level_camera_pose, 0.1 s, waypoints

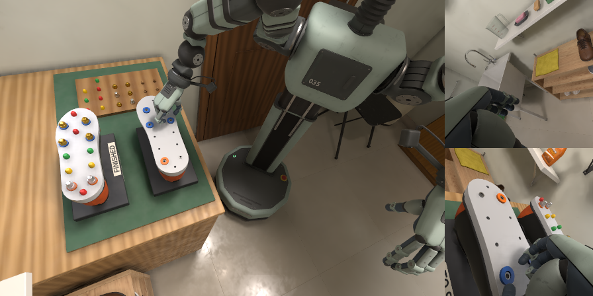R -78 553 433, 0 100 0, -67 0 -74, 19, tips 14 17 91, 14 61 92, 6 37 62, -8 34 55. L 350 357 76, 0 100 0, 38 0 92, 81, tips 13 10 103, 18 -89 104, 3 -89 105, -11 -90 102. Base. Camera 737, 13 84 52, 99 -15 0
R480638358500600500433500426019t500500500i500500500m500500500r500500500 L587589269500600500538500592081t500500500i500500500m500500500r500500500 B500500500

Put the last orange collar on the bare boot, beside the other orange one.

R480634359500600500433500426020m500500499r500500499
